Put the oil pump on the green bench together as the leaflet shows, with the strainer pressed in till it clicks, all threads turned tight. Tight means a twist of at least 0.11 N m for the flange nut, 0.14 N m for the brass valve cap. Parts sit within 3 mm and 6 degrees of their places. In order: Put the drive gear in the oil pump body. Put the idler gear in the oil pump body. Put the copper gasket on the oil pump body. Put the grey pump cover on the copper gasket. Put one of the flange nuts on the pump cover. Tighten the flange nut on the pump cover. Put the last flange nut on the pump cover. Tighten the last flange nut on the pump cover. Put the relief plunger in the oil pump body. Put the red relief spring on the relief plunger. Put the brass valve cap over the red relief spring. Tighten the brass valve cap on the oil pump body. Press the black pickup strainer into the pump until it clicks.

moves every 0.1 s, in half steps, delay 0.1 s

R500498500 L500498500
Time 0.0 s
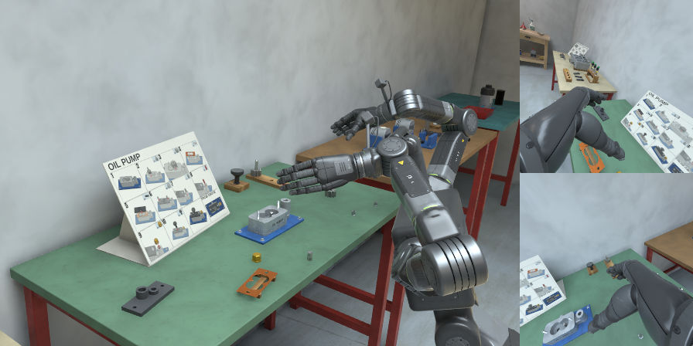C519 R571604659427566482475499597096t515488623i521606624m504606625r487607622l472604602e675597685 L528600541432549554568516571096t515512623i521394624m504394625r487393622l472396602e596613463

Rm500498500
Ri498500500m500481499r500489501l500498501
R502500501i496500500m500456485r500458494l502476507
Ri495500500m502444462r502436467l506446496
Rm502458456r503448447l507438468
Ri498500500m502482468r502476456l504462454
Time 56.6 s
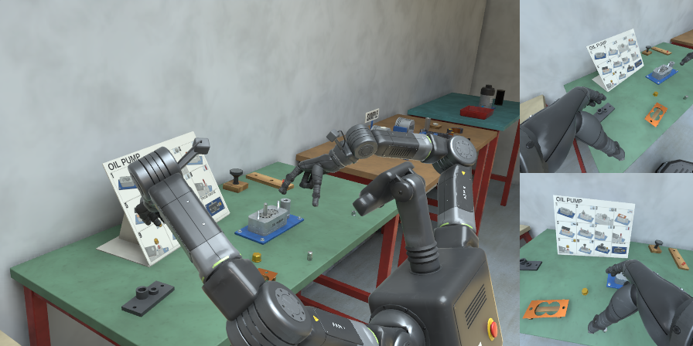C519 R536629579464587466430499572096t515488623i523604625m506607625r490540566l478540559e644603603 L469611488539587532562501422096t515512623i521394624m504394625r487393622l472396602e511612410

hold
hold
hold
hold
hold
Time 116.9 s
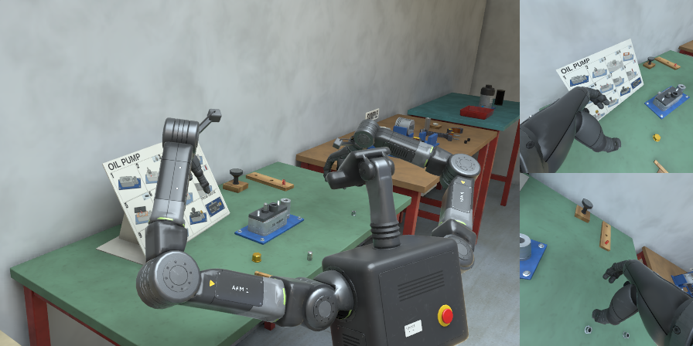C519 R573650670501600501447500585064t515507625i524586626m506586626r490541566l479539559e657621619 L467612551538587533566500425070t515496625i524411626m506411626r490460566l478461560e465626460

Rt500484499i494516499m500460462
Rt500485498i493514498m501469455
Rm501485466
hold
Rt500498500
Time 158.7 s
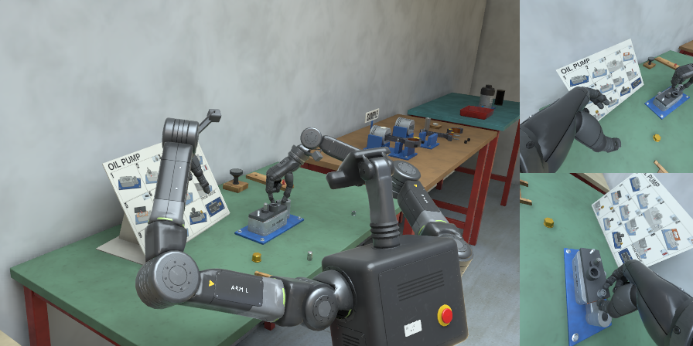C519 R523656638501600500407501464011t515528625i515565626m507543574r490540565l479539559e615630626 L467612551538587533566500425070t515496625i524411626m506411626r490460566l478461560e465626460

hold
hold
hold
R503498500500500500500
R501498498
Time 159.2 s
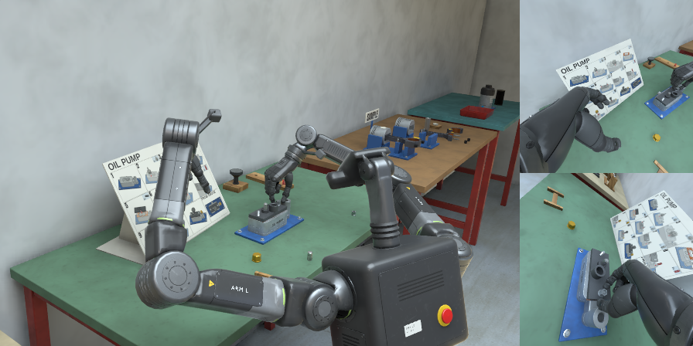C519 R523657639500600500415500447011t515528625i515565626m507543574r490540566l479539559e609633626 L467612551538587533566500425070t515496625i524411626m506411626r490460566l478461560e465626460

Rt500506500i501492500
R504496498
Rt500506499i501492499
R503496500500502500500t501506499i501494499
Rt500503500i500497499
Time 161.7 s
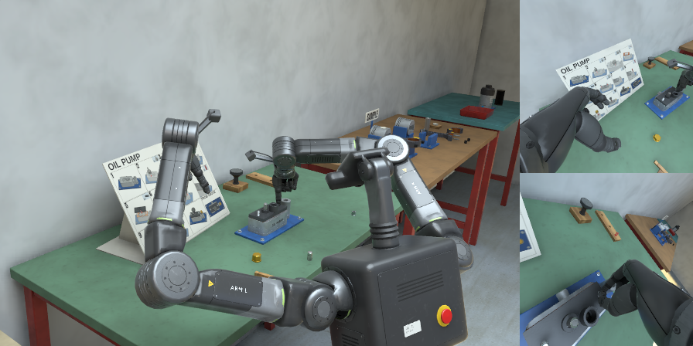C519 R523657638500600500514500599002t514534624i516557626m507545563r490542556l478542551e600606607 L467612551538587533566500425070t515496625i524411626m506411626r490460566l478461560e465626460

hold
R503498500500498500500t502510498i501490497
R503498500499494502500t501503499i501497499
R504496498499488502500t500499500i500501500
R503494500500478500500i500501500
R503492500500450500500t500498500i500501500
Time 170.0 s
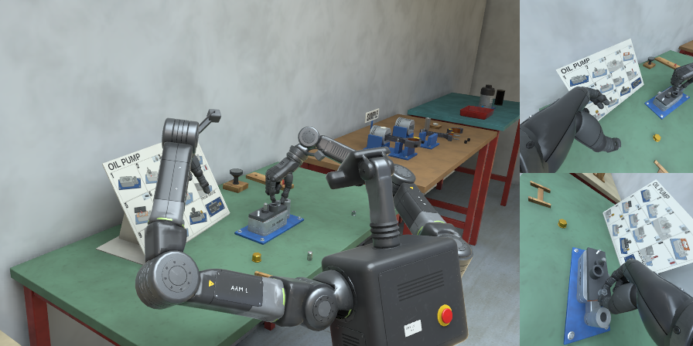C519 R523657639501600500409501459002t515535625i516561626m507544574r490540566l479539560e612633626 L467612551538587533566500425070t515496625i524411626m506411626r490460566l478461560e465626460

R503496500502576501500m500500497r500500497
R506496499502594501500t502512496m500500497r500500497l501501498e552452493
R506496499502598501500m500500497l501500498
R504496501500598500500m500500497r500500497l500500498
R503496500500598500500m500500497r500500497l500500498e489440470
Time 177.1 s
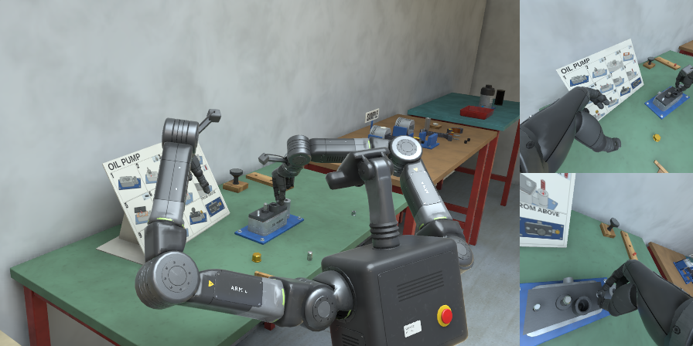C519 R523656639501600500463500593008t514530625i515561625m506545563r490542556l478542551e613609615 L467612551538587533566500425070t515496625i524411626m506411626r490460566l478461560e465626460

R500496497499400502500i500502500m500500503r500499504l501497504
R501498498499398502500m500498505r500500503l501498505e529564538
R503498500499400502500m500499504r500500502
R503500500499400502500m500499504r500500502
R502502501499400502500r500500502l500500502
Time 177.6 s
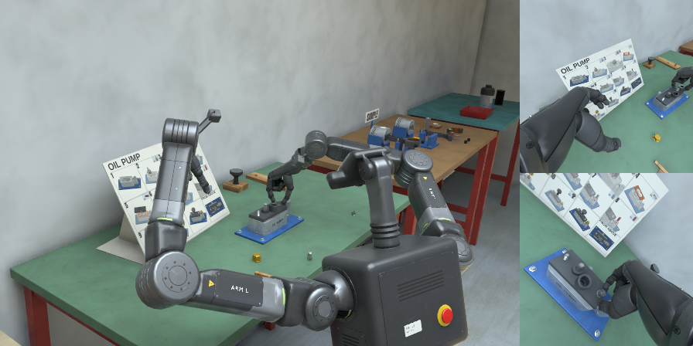C519 R523656638501600501404501529010t515528624i515565625m507543571r490540562l478539558e623622624 L467612551538587533566500425070t515496625i524411626m506411626r490460566l478461560e465626460

R500502500500400500500m500500502r500500502e442544505
R501502498500406500500m500501502r500500502
R502500497499438502500r500500502
R504500498499476502500l501500500
hold
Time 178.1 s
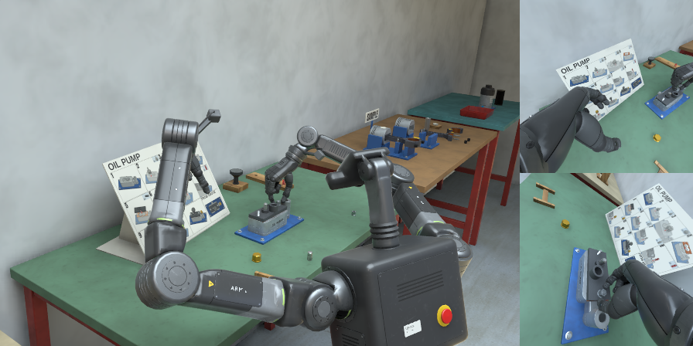C519 R523657638500600500412500452011t515528624i515565625m507543574r490540565l478539560e610633626 L466612551538587533566500425070t515496625i524411626m506411626r490460566l478461560e465627460

hold
hold
hold
R501500498t500504500i500495500
hold
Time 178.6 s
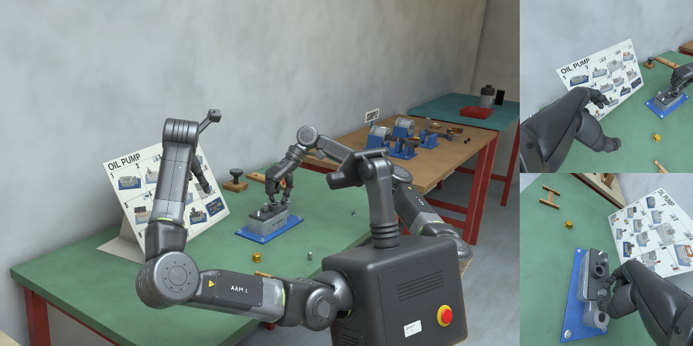C519 R523657639500600500413500450011t515528624i515565625m507544574r490540566l479539560e610633626 L467612551538587533566500425070t515496625i524411626m506411626r490460566l478461560e465626460

R503498500i500495500
R503498500500502500500t501503500i501495500
R503498500500504500500t500503500
R503498500500506500500i500500499
R504498501500508500500t500503500i500501499
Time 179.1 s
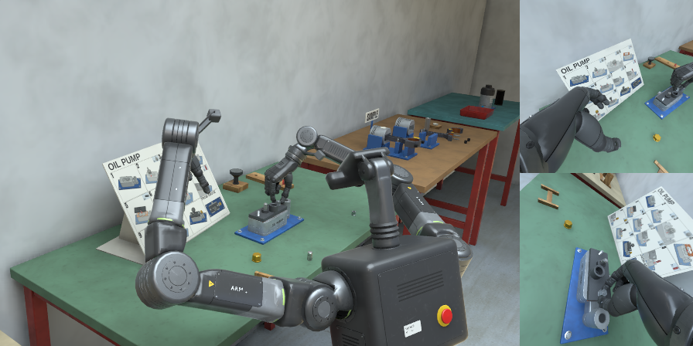C519 R523657638500600500412500452003t515533624i516559626m507544574r490540566l479539560e610633626 L466612551538587533566500425070t515496625i524411626m506411626r490460566l478461560e465626460

R504498501500516500500t500502500i500495499
R503498500500548500500t501505499i502489498m500500498r500500498l500500498
R503498500502580501500t501509497i502484496m500500497r500500497e558468502
R506498499502596501500t501511496m500500497l501500497
R506498499500600500500i502487495m500500497r500500497
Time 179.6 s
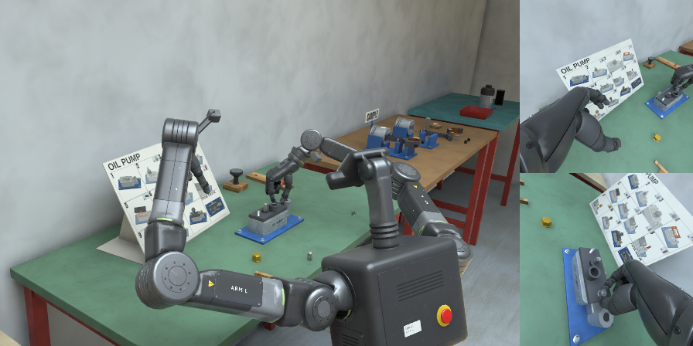C519 R523657639501600500401501483001t515534624i516558626m507544573r490540564l479539558e618630627 L466612551538587533566500425070t515496625i524411626m506411626r490460566l478461560e465626460

R506498499500600500500m500500497r500500497l501501497e516436474
R503498500500600500500t502510497m500500497
R504498498502602501500m500500497r500500497l500500498
R504498498502600501500i502488496m500500497l500500498
R504498498501600498500m500500497r500501497l500500498e436450455
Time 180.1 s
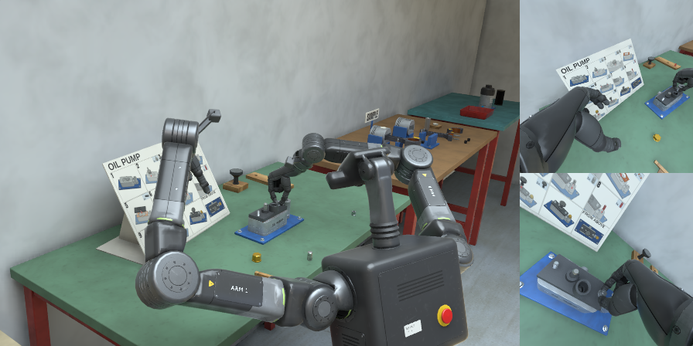C519 R523657639500600499425501566001t514534624i516557625m507544568r490540560l479540555e621615620 L466612551538587533566500425070t515496625i524411626m506411626r490460566l478461560e465626460

R504498498501600498500
R503498500501602498500m500500497r500501498l500501498e413472450
R503498500500596500500
R502498497501562498500
R502498497501524498500t503512496m500501499r499501499l500501499
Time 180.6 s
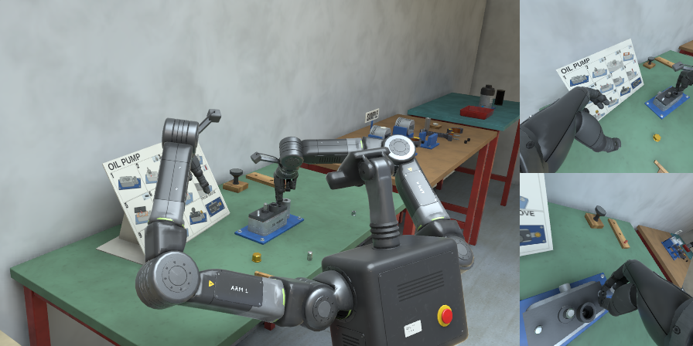C519 R523657639500600499503501600002t514534624i516557625m507544564r490541557l479541552e603606609 L466612551538587533566500425070t515496625i524411626m506411626r490460566l478461560e465626460

hold
hold
Rt504512496r500502499
hold
hold
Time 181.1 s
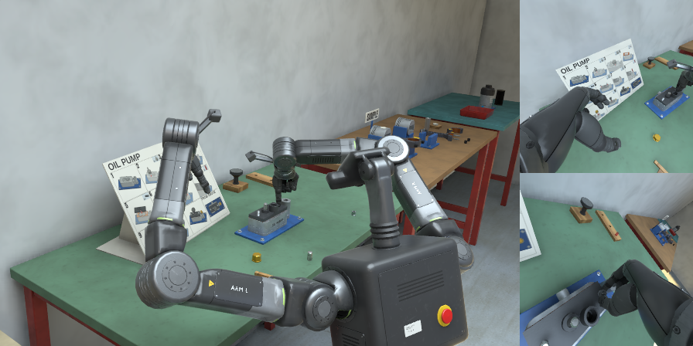C519 R523657638500600500514500599002t514534624i516557626m507545563r490542556l478542551e600606608 L467612551538587533566500425070t515496625i524411626m506411626r490460566l478461560e465626460

hold
hold
R501498498500498500500t502506498i501494498
R501498498500496500500t499500500i500499500
R501496498499490502500t500499500i500501500
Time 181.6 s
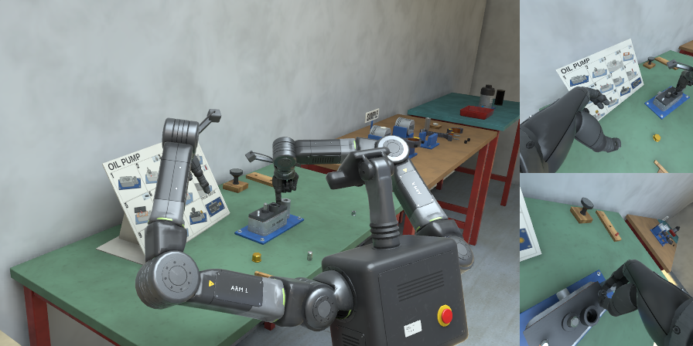C519 R523657638501600500513500599002t514534624i516558626m507545563r490543556l478542551e600606608 L467612551538587533566500425070t515496625i524411626m506411626r490460566l478461560e465626460

R503494500499478502500t500498500i500501500
R503494500500448500500t501498500i500502500e545500520
R506492499500418500500t501497500i500502500
R506492499500402500500t500497500i499506499m500498503r500498504l500499503
R504496501499400502500t500498500m500498505e571538546
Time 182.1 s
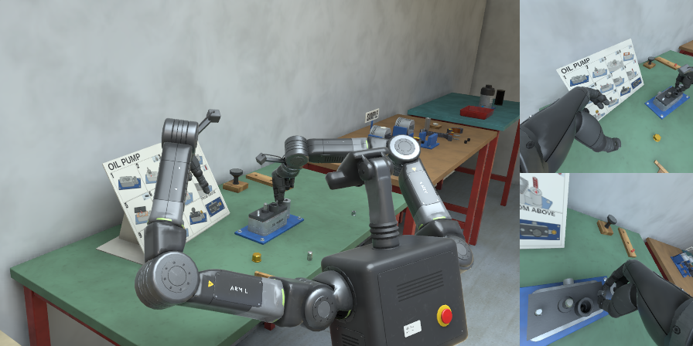C519 R523656638501600500468500595007t515531624i516561626m507545563r490543556l478542551e609607612 L466612551538587533566500425070t515496625i524411626m506411626r490460566l478461560e465626460

R502500501499400502500m500499508r500498507l501498506
R500498500499400502500i499501500r500500504
R502498501499398502500m499500504r500500504l500500503e524566539
R502498501499398502500i500499500m499500502r500500502l500500502
R502500501500400503500m499500502r500500502l500500502
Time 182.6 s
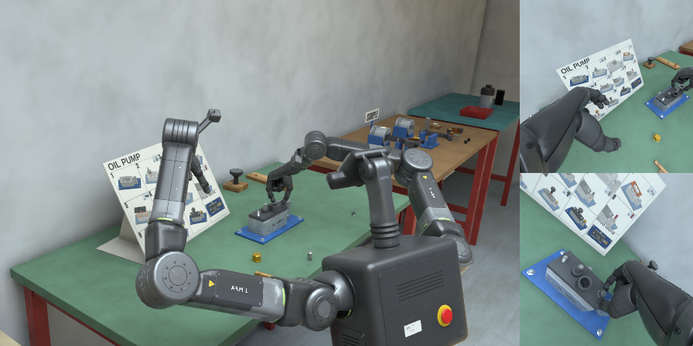C519 R523656638501600500406501533010t515529624i515566625m506543571r490541563l478540557e623619623 L466612551538587533566500425070t515496625i524411626m506411626r490460566l478461560e465626460

R503502500500400500500m500500502r500500502
R503504500500398500500e435544505
R501504498499404502500m500501502r500499501
R501502498500438503500r500499501
hold
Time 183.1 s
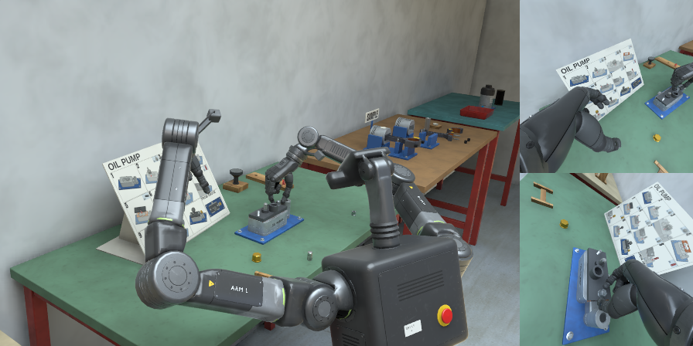C519 R523657638500600500413500450010t515529624i515565625m506543574r490541566l478539559e612633626 L466612551538587533566500425070t515496625i524411626m506411626r490460566l478461560e465626460

R506498499500496500500
hold
hold
hold
hold
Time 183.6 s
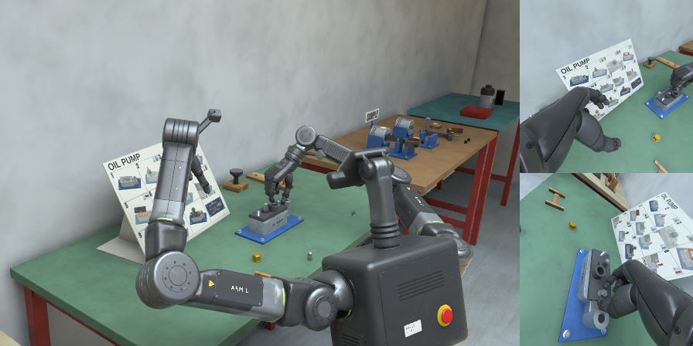C519 R523657638500600500416500446010t515529624i515565625m506544574r490540566l478539559e609634626 L467612551538587533566500425070t515496625i524411626m506411626r490460566l478461560e465626460

hold
R504496501
hold
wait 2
R503498500501502498500t500504500i500496500
hold
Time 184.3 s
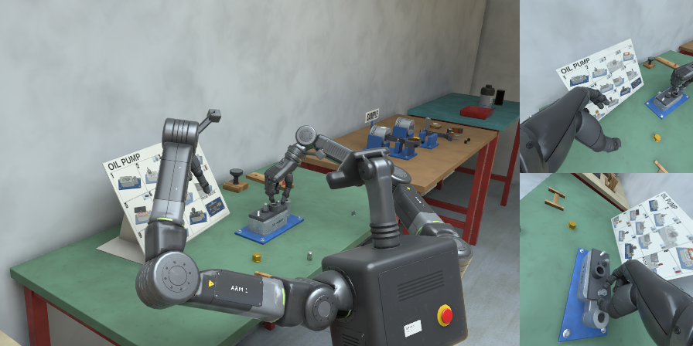C519 R523657639500600500415500447010t515529624i515565625m506544574r490540566l478539559e609633626 L467612551538587533566500425070t515496625i524411626m506411626r490460566l478461560e465626460

R503498500500502500500i500496500
R504498498500504500500t500503500i500495500
Rt500503500
R503498500500506500500i500501500
R503498500499508502500t500503500i500501499
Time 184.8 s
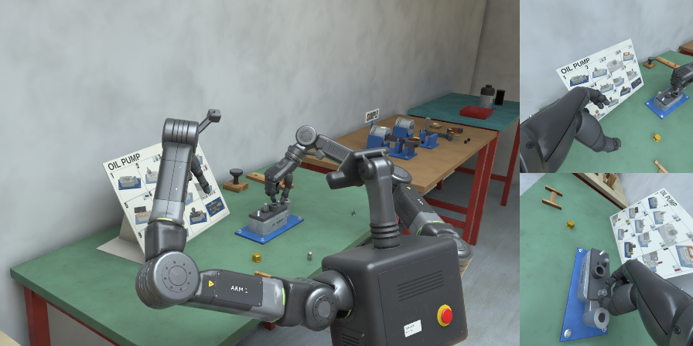C519 R523657638501600500414501449003t515534624i515560626m506544575r490540566l478539559e609633626 L466612551538587533566500425070t515496625i524411626m506411626r490460566l478461560e465626460

R503498500502518501500t501501500i501495499
R503498500502548501500t501505499i502490498m500499498r500500498l501500499e543486506
R503496500500580500500t501509497i502486496m500500497r500500497l501500497
R506498499500598500500t501511496i502487496m500500497e561454494
R506498499500602500500t501512496i501487496m500500497r500500497
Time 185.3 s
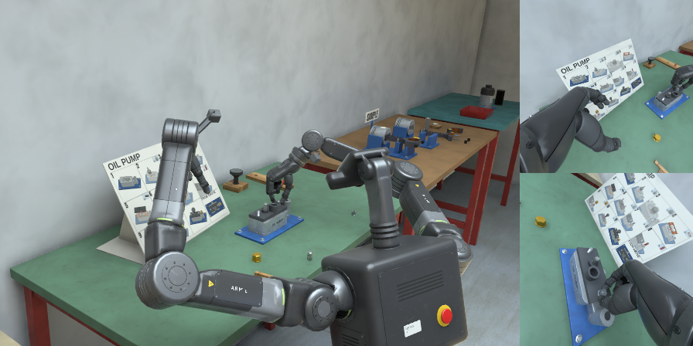C519 R523657639501600500401501489001t515535624i516559626m506544573r490540564l479540557e618630627 L466612551538587533566500425070t515496625i524411626m506411626r490460566l478461560e465626460

R506498499502602501500i502487496m500500497r500500497l500500498
R503498500502600501500m500500497l500500498e496434468
R503498500500602500500m500500497r500500497l500501498
R504498501500602500500
R504498498500602500500t503511496m500500497r500501497l500501498e435448454
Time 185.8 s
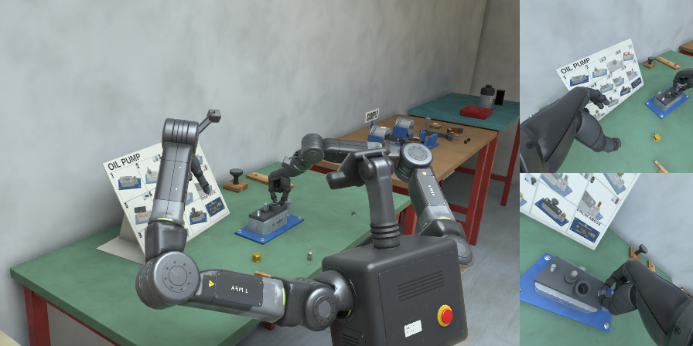C519 R523657638501600499430501572001t514535624i516558626m506544568r490540560l479540554e621614620 L466612551538587533566500425070t515496625i524411626m506411626r490460566l478461560e465626460

R503498500500602500500
R503498500501602498500m500500497r500501498l500501498
R503498500501596498500e412506469
R504498498502562501500t502513496i501489496m500500497r500501499l500501498
hold
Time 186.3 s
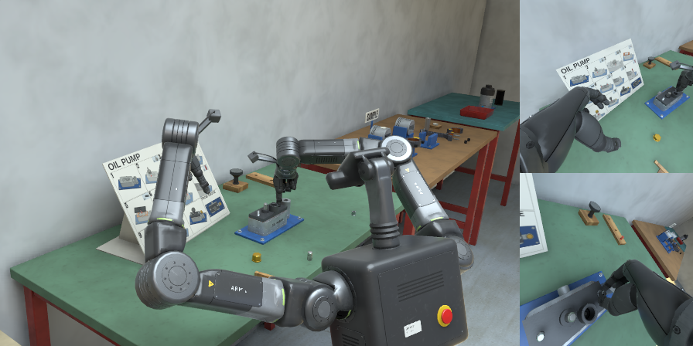C519 R523657638500600499510501600001t515534624i517557626m506544565r490541557l478542552e603607610 L466612551538587533566500425070t515496625i524411626m506411626r490460566l478461560e465626460

hold
Rm500501499r499501499
Rt501510497i501492497
Rt500503499i500497499m500500501r500501500
R503498500500496500500t500499500i500501500m500499501r501499501
R503496500500490500500t500499500i500501500
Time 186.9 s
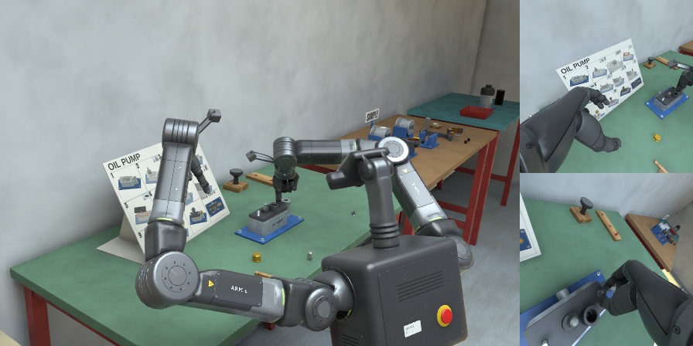C519 R523657638500600500513500599003t515534624i516558626m506545563r490542556l478542550e600607609 L467612551538587533566500425070t515496625i524411626m506411626r490460566l478461560e465626460

R503494500500478500500t500498500i500502500
R503492500500448500500t500498500i500502500
R503492500500418500500t500495500i499506500m500500501r500500501l500499501
R503496500500404500500t500497500i499505500m500500502r499499504l500499503e579524541
R503496500500398500500m500499507l501498506
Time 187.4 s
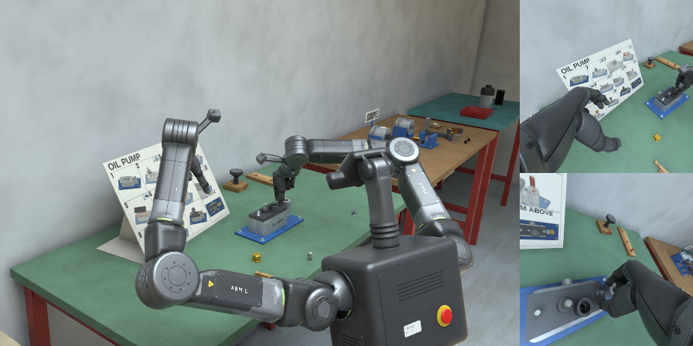C519 R523656638501600500470500595009t515529624i515562626m506544564r491541557l478541551e609609614 L467612551538587533566500425070t515496625i524411626m506411626r490460566l478461560e465626460

R501498498499398502500m500500505r499501505l500499504
R502498501499398502500m500500503r500500505e544556539
R502498501499400502500m500500502r500500504l500500502
R500496500499400502500m500500502r500499503
R503500500499398502500
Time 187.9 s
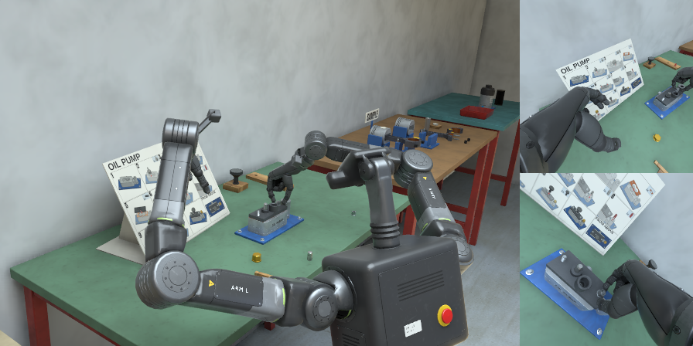C519 R523656638501600500406501535011t515528624i515565626m507543570r490540565l478540557e623620623 L467612551538587533566500425070t515496625i524411626m506411626r490460566l478461560e465626460

R503502500499398502500m500500502l500500502
R503504500500398500500m500500502e436542504
R501504498500404500500m500500502
R501500498500438503500m500500502
R501500498500476503500l501499501
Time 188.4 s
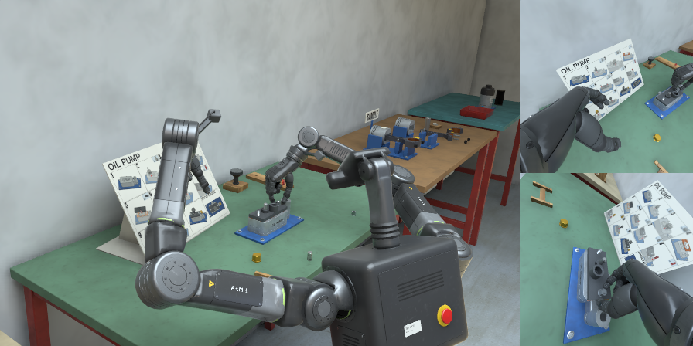C519 R523657638501600500413500451011t515528624i515565626m507543573r490540566l478540559e611633626 L466612551538587533566500425070t515496625i524411626m506411626r490460566l478461560e465627460

hold
hold
R504498501t500502500i500496500
R503498500500502497500t500505500i501494500
Ri501494500
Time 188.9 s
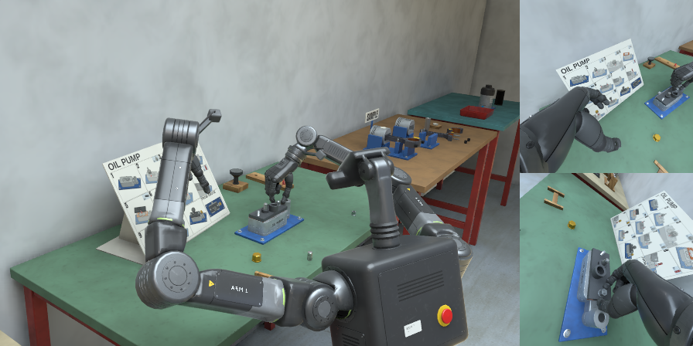C519 R523657639500600500415500447009t515529624i515563626m507543574r490540566l479539560e609634626 L467612551538587533566500425070t515496625i524411626m506411626r490460566l478461560e465626460

R504496498500502500500t500504500i501494500
R506498499500504500500t500504500i500499499
R504498501500506500500t500504500i500499499
R504498501500508500500t500504500
R503496500502518501500t500500499
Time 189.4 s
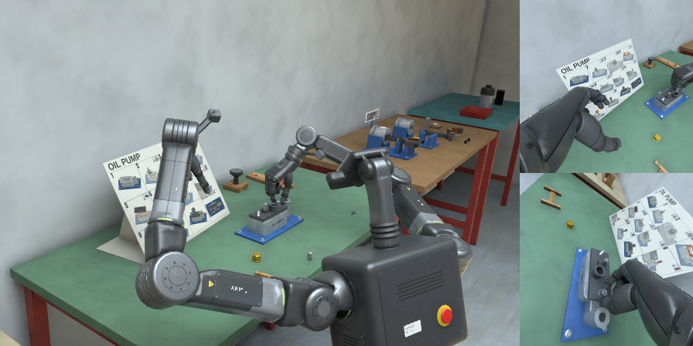C519 R523657639501600500413501450002t515535624i516561626m507543574r490540566l479539560e609634626 L466612551538587533566500425070t515496625i524411626m506411626r490460566l478461560e465626460

R503496500502548501500t500504498i501493498r500500499l500500499e543486506
R503498500500580500500t501508497i502488496m500500497r500500497l500500497
R506498499500598500500t501512497i502486496l501500497e560456496
R506498499500602500500t501511497m500500497r500500497
R504496498500600503500m500500497r500500497l501501497
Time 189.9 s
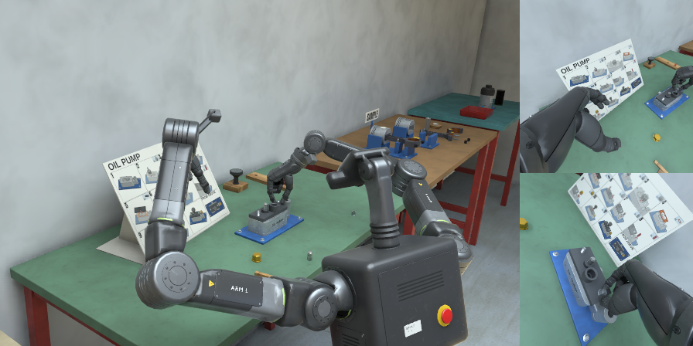C519 R523657639502600500400502507000t515537624i516560626m507543571r490540563l479539557e620629626 L467612551538587533566500425070t515496625i524411626m506411626r490460566l478461560e465626460

R503498500500602503500t501509497m500500497e499434470
R503498500500602500500m500500497r500500497
R503498500500602500500t502510497m500500497r500501497l500500498
R504498501500602500500
R504498501500602500500i502488496m500500497r500501497l500500498e426460455
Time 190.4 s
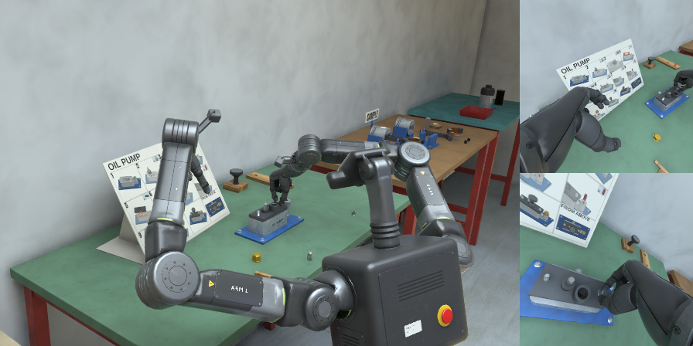C519 R523657638500600499444501583000t515536624i516559626m507544567r490540559l479540554e619613619 L466612551538587533566500425070t515496625i524411626m506411626r490460566l478461560e465626460

R503498500501602498500
R503498500501594498500
R503498500503560500500t500512496i501490496m500501498r500501499l500501499
R504498501502524501500
hold
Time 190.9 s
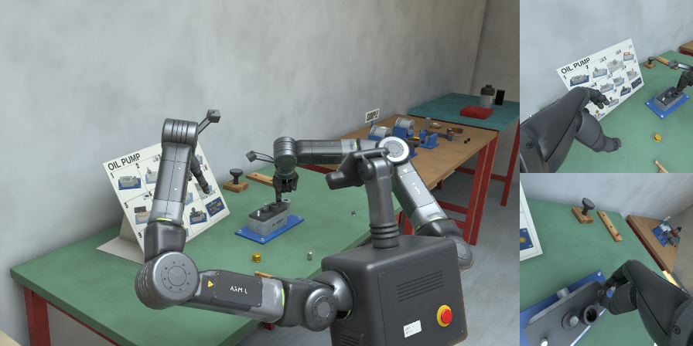C519 R523657638500600500513500599001t515535624i516558625m507544564r490541557l478541552e601607609 L466612551538587533566500425070t515496625i524411626m506411626r490460566l478461560e465626460

Rt502513496r499502499l500501499
Rt501510497i501493498r500501499
R503498500498498499500t500503499i500498499r500499500l500500501
R503498500498494499500t500499500i500501500r500499501l500499501
R503496500500488500500t500499500i500501500
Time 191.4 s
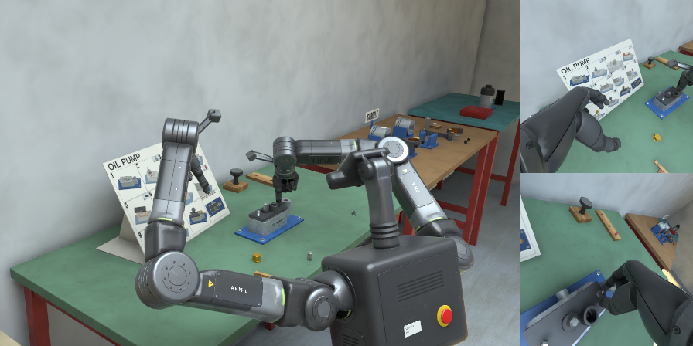C519 R524657638500600499514501599003t515533625i516558625m507545563r490542556l478541551e600607609 L467612551538587533566500425070t515496625i524411626m506411626r490460566l478461560e465626460

R503494500500478500500t500498500i500502500e517496504
R503492500500448500500t500498500i500502500
R503492500499418502500t500496500i499504500
R503496500499402502500m500500502r500499502l501500501e579526544
R503498500499398502500t500498500i499503500m500500504r500500504l501499504
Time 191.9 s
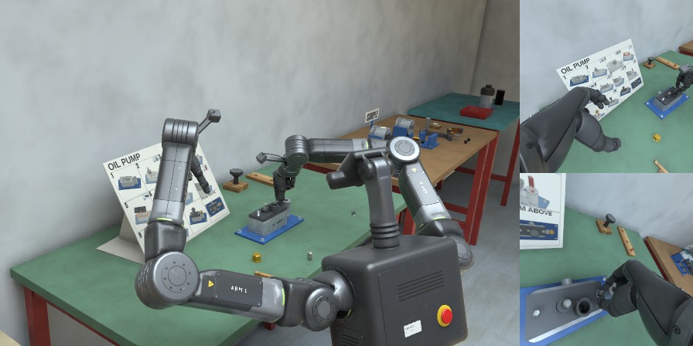C519 R524656639500600499470501595008t515530625i515562625m507545563r490542557l478541552e609608613 L467612551538587533566500425070t515496625i524411626m506411626r490460566l478461560e465626460

R501498498499398502500i500502500m500499504r500499503l501499503
R501498498499396502500m499499507r500501504l501498503e544556539
R500498500500398503500r500500504l501498503
R501496498500398503500m499500505
R503498500499398502500m500500502l500500502
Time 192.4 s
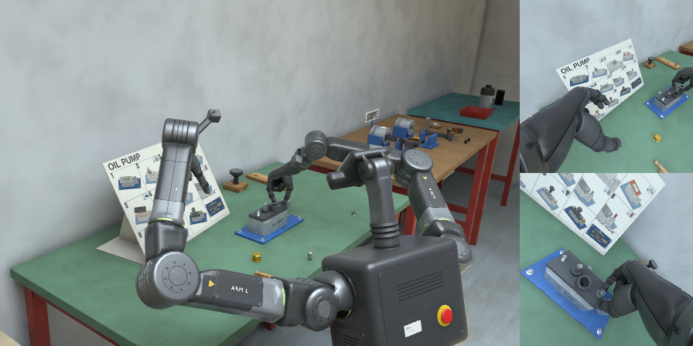C519 R523656638501600500406501535010t515528625i515565625m506543571r490541563l479538557e623620623 L466612551538587533566500425070t515496625i524411626m506411626r490460566l478461560e465627460

R503500500499398502500m500500502r500500502
R500504500500400500500m500500502l500501501e437540502
R501504498500404500500
R502502497499436502500r500499501l500501501
hold
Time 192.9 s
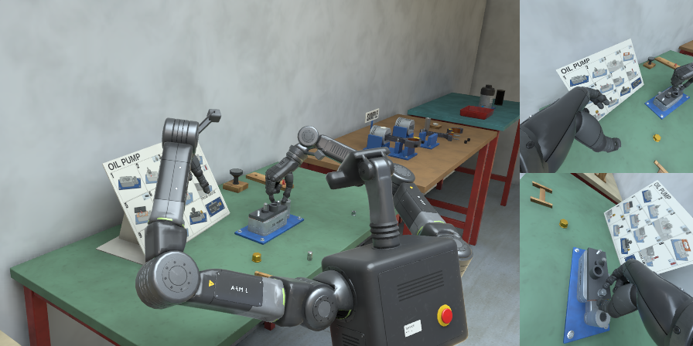C519 R523657638501600500413501451010t515528625i515565625m506543574r490541565l479539559e611633626 L466612551538587533566500425070t515496625i524411626m506411626r490460566l478461560e465626460

R504498501502496501500l500500501
hold
hold
R501498498500502500500t501504500i500498500
R500498500500504500500t500506499i500496500
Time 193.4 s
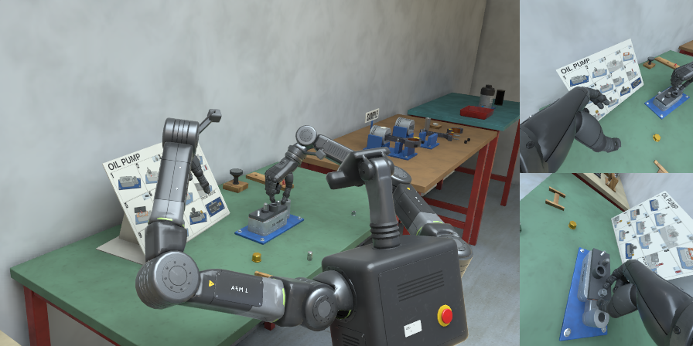C519 R523657638500600500415500447010t515528625i515565625m506543574r490540566l479539560e609634626 L467612551538587533566500425070t515496625i524411626m506411626r490460566l478461560e465626460

Rt500506499
Rt500505500i500496500
R503498500500504500500i500496500
R503498500500506500500t500503500i500497500
R504498498500510500500t500502499i500497499
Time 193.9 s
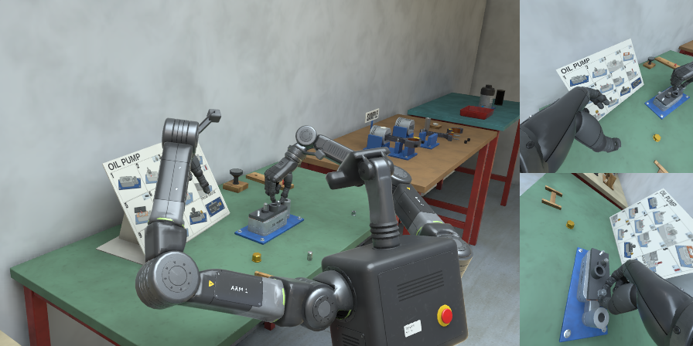C519 R523657639501600500414501449002t515535625i515560626m506543574r490540566l479539560e609634626 L467612551538587533566500425070t515496625i524411626m506411626r490460566l478461560e465626460

R504498498500518500500t501507497i501493497m500500498r500501498l500500498
R503498500500548500500t501511496i502488496m500500497r500500497l501500497
R503498500502580501500i502489496e558472505
R506496499502598501500m500500497r500500497l501501497
R506496499500600503500t502511497m500500497r500500497e544446483
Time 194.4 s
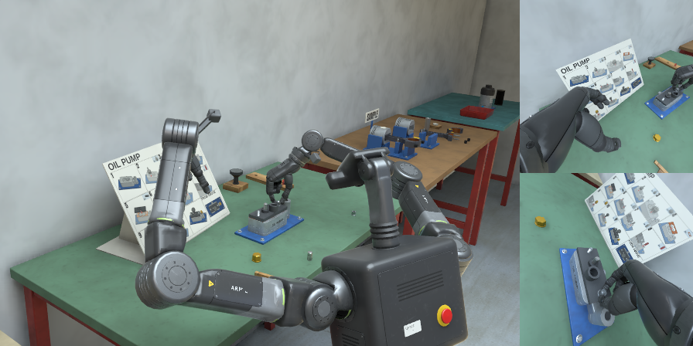C519 R523657639501600500401501490000t514536624i516559625m506543572r490540563l479539557e617631627 L467612551538587533566500425070t515496625i524411626m506411626r490460566l478461560e465626460

R503496500499600502500m500500497r500500497l501500498
R503496500500600500500m500500497r500500497l500500498
R503496500500602500500e472434463
R503496500502604501500m500500497r500501497l500500498
R503496500502602501500
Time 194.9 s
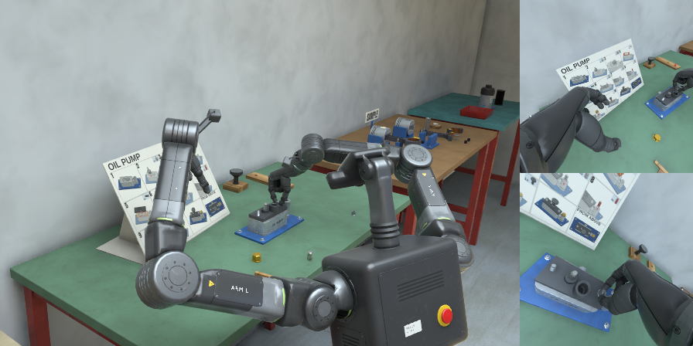C519 R523657638501600499430501572001t515536624i516559625m506544567r491540559l479540554e621616621 L466612551538587533566500425070t515496625i524411626m506411626r490460566l478461560e465626460

R503498500500602500500t502511496m500500497l500501498e422462454
R503496500500602500500m500500497r499501498
R503496500500596500500
R503496500500560500500
R503496500500524500500i501492497m500501499r500502499l500501499
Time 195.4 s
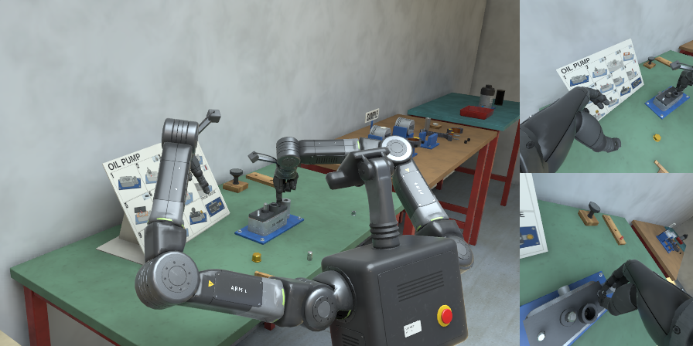C519 R523657638500600500510500600001t514535624i516558625m506544563r490542556l478541551e603607610 L466612551538587533566500425070t515496625i524411626m506411626r490460566l478461560e465626460

hold
hold
hold
Rt503510497i501494498
R503498500500496500500t501503499i500498499
